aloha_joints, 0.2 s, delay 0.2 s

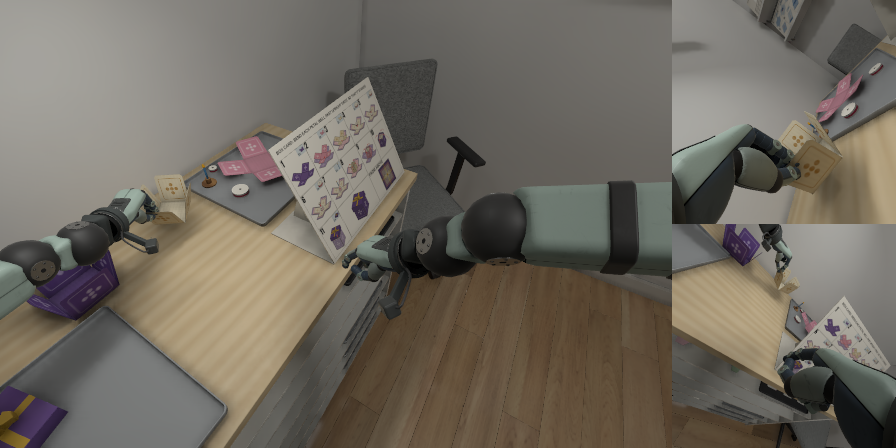R joints 130 25 59 121 37 4 -39, 446 -10 153, 1 0 -100, 70 71 0, 0, tips 28 66 79, 24 93 102, 5 34 54, -8 31 49. L joints 70 83 99 99 11 25 -87, 588 477 121, 51 13 -85, -84 -13 -52, 0, tips 13 -32 104, 20 -42 105, 5 -41 106, -8 -36 47. Torso joints 736. Base. Camera 134 12 610, 69 8 -72, 12 -99 0
[1.224, 1.454, 1.727, 1.720, 0.199, 0.442, -1.513, 0.00, 0.013, -0.032, 0.104, 0.020, -0.042, 0.105, 0.005, -0.041, 0.106, -0.008, -0.036, 0.047, 2.268, 0.441, 1.027, 2.110, 0.644, 0.078, -0.680, 0.00, 0.028, 0.066, 0.079, 0.024, 0.093, 0.102, 0.005, 0.034, 0.054, -0.008, 0.031, 0.049, 0.736, 0.000, 0.000, 0.000]

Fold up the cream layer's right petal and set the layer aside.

[1.228, 1.442, 1.725, 1.709, 0.230, 0.446, -1.494, 0.01, 0.013, -0.043, 0.101, 0.019, -0.037, 0.103, 0.004, -0.036, 0.102, -0.008, -0.036, 0.047, 2.268, 0.440, 1.027, 2.109, 0.644, 0.077, -0.680, 0.00, 0.027, 0.065, 0.079, 0.024, 0.092, 0.102, 0.005, 0.033, 0.054, -0.008, 0.032, 0.050, 0.736, 0.000, 0.000, 0.000]
